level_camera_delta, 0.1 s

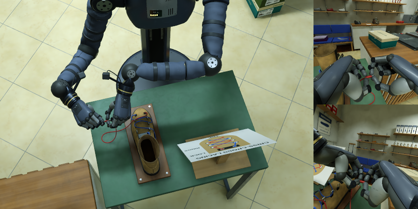R -217 1421 542, 71 64 -30, 24 -62 -75, 0, tips 17 37 107, 19 53 109, 7 45 65, -10 42 58, -22 41 52. L -206 1425 549, -59 77 -27, -26 14 96, 0, tips 18 -36 107, 19 -56 108, 7 -44 74, -10 -40 66, -21 -39 59. Base. Camera 1589, -1 92 40, 100 1 0

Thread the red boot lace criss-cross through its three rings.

R500500500t501505498i501495497m500500500r500500500l500500500 L500500500t500498500i500505500m500500500r500500500l500500500 B500500500
